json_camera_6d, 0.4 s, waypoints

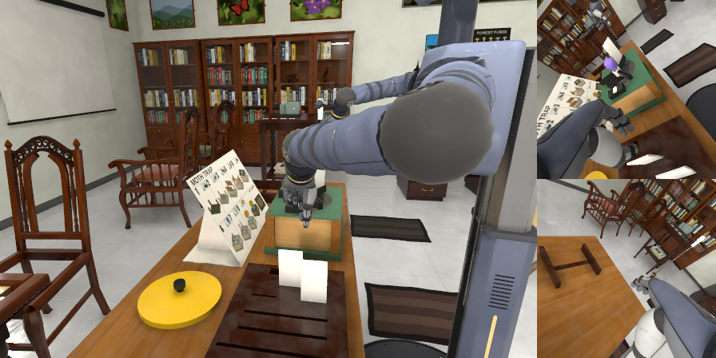R 238 -145 1315, -2 96 28, -30 -28 91, 96, tips 14 -27 114, 21 121 115, 4 122 115, -12 122 112, -28 115 94. L 89 94 751, 2 95 31, -7 31 -95, 18, tips 15 -30 125, 24 -63 126, 7 -63 125, -10 -40 66, -21 -40 60. Base. Camera 501, -2 -95 -30
{"right": {"position": [0.238, -0.145, 1.315], "rotation": [-0.953, 0.066, -0.294, -0.301, -0.277, 0.913], "gripper": 0.096, "thumb": [0.014, -0.027, 0.114], "index": [0.021, 0.121, 0.115], "middle": [0.004, 0.122, 0.115], "ring": [-0.012, 0.122, 0.112], "little": [-0.028, 0.115, 0.094]}, "left": {"position": [0.089, 0.094, 0.751], "rotation": [0.997, 0.005, -0.076, -0.073, 0.310, -0.948], "gripper": 0.018, "thumb": [0.015, -0.030, 0.125], "index": [0.024, -0.063, 0.126], "middle": [0.007, -0.063, 0.125], "ring": [-0.010, -0.040, 0.066], "little": [-0.021, -0.040, 0.060]}, "base": [0.000, 0.000, 0.000]}

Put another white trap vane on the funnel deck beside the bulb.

{"right": {"position": [0.238, -0.145, 1.315], "rotation": [-0.954, 0.067, -0.294, -0.301, -0.278, 0.912], "gripper": 0.096, "thumb": [0.016, -0.028, 0.114], "index": [0.021, 0.121, 0.115], "middle": [0.004, 0.122, 0.116], "ring": [-0.012, 0.122, 0.112], "little": [-0.028, 0.118, 0.091]}, "left": {"position": [0.105, 0.171, 0.716], "rotation": [0.981, 0.033, -0.191, -0.192, 0.294, -0.936], "gripper": 0.018, "thumb": [0.015, -0.030, 0.125], "index": [0.024, -0.064, 0.125], "middle": [0.007, -0.064, 0.125], "ring": [-0.010, -0.040, 0.066], "little": [-0.021, -0.040, 0.060]}, "base": [0.000, 0.000, 0.000]}
